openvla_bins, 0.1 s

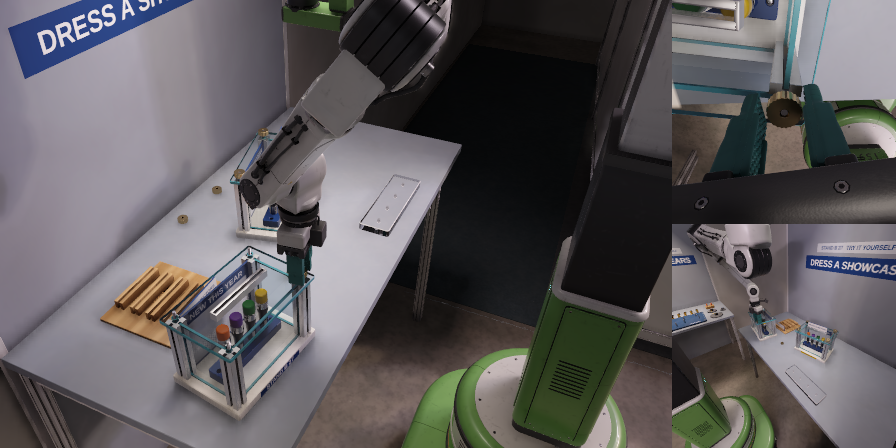R -66 85 1070, -2 79 61, 27 -59 76, 31. Base. Camera 906, 1 -79 -61

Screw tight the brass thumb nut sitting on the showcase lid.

128 128 129 128 122 124 107 128 128 128
